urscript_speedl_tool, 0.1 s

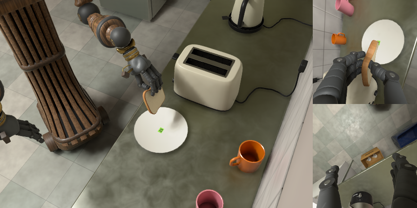R -494 895 512, 0 100 0, 85 0 53, 126, tips 0 -75 145, 23 74 147, 0 74 147, -23 74 147. L -62 980 791, 48 72 -50, -70 65 27, 5, tips 0 12 144, 23 -8 146, 0 -10 146, -23 -9 146. Camera 1150, -4 80 59, 100 5 0

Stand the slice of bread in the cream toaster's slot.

speedl(in_tool([0.000, 0.000, 0.000, 0.00, 0.00, 0.00]), a=5) # right
rq_move(0) # right
set_thumb([0.000, 0.000, 0.000]) # right
set_index([0.000, 0.000, 0.000]) # right
set_middle([0.000, 0.000, 0.000]) # right
set_ring([0.000, 0.000, 0.000]) # right
speedl(in_tool([-0.008, -0.136, -0.046, -0.12, -0.22, -0.74]), a=5) # left
rq_move(253) # left
set_thumb([0.000, 0.000, 0.000]) # left
set_index([0.000, 0.000, 0.000]) # left
set_middle([0.000, 0.000, 0.000]) # left
set_ring([0.000, 0.000, 0.000]) # left
